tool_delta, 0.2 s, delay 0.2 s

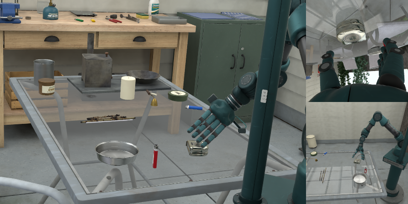R 214 620 1712, -67 75 1, -15 -13 -98, 126, tips 0 -74 144, 35 72 147, 12 71 147, -12 72 147, -35 72 147. Camera 703, 2 29 96, 100 -8 0

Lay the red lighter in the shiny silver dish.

R479520488490504537472t500515500i500483500m500484500r500483500l500483500
